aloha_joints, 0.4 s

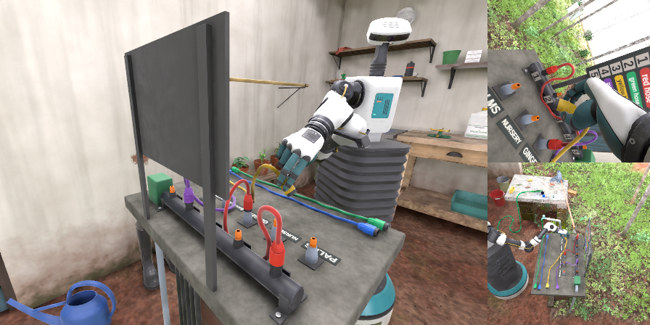R joints 39 33 80 -12 -81 14, 542 -588 166, -9 -46 -88, 82 -54 20, 19, tips 15 33 123, 24 67 125, 7 65 125, -10 43 56, -22 42 51. Torso joints 337. Base. Camera 1010 -754 358, -95 13 -29, 13 99 2
[0.682, 0.568, 1.394, -0.206, -1.409, 0.241, 0.19, 0.015, 0.033, 0.123, 0.024, 0.067, 0.125, 0.007, 0.065, 0.125, -0.010, 0.043, 0.056, -0.022, 0.042, 0.051, 0.337, 0.000, 0.000, 0.000]

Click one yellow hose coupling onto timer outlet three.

[0.695, 0.619, 1.214, -0.322, -1.203, 0.041, 0.04, 0.020, 0.063, 0.110, 0.021, 0.048, 0.119, 0.006, 0.051, 0.119, -0.010, 0.043, 0.056, -0.021, 0.041, 0.052, 0.337, 0.000, 0.000, 0.000]
